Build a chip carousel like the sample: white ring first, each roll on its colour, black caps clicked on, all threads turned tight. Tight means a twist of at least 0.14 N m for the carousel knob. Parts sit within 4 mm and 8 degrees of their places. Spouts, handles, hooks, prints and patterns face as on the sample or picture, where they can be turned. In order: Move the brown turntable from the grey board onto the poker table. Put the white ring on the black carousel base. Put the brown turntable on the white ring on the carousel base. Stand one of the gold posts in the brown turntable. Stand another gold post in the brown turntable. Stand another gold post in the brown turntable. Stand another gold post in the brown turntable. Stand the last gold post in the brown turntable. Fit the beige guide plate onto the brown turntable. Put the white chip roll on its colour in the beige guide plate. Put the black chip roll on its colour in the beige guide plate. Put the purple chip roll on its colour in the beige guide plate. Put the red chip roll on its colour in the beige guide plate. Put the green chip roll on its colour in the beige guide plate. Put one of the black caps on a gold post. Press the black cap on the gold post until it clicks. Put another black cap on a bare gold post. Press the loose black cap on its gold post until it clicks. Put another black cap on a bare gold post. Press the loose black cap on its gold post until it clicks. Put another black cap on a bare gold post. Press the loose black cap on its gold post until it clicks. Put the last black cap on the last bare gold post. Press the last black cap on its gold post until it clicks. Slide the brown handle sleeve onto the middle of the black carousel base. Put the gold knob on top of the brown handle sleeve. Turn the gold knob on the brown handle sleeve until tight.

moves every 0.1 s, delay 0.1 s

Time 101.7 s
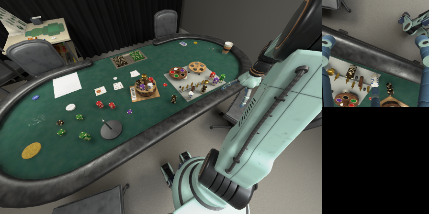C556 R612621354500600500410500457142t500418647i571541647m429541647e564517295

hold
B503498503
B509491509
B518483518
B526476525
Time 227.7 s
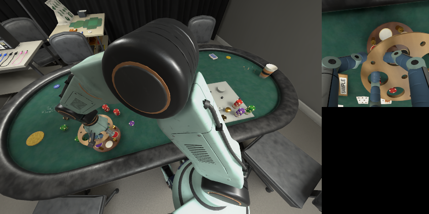C556 R428636301498600501406498535031t500475645i520512645m479512645e497524280

R500514500i468478475m533476473
R500512500
R500511500500500500500
R500510500
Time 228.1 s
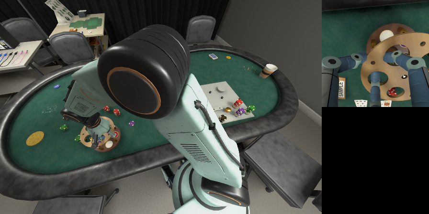C556 R428642301498600501406498534031t500475645i520512645m479512645e495526281

R500506501
hold
R500500500
hold
R500501500
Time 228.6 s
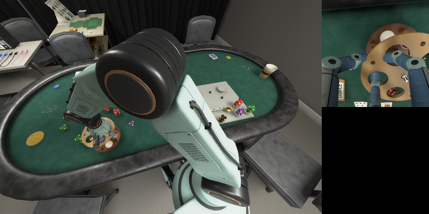C556 R428643301498600501406498534031t500475645i520512645m479512645e494527282

R500508500i469478476
R500517500
R500522500
R500522500
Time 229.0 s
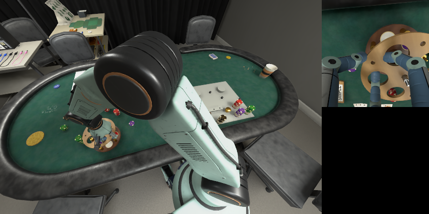C556 R428648301498600501406498534032t500475645i520511645m479512645e491530283

R500517500
R500512500
R500510500
R500510500
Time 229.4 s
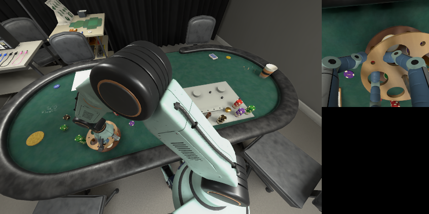C556 R428655301498600501406498534032t500475645i520511645m479512645e488533284

R500509500
R500508499
hold
R500501500
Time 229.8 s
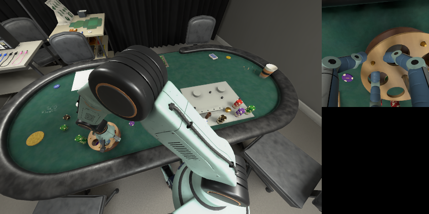C556 R428659301498600501406498534031t500475645i520511645m479512645e487535284

hold
hold
R500500500500499500500t500523489i475483484m527481481
Rt500508497i491493496m510493495
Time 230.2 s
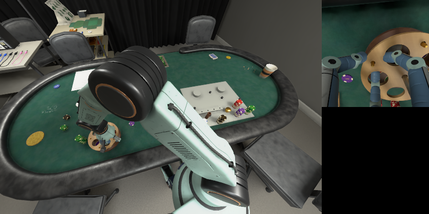C556 R428659301498600501406498533032t500475645i520511645m479512645e487535285

R500500500500500500500t500499500i501500500m499500500
Rt500497500i503501500m497501500
Rt500496500i504502500m496502500
Rt500493500i507504500m494504500
Rt500494501i507504501m494504501
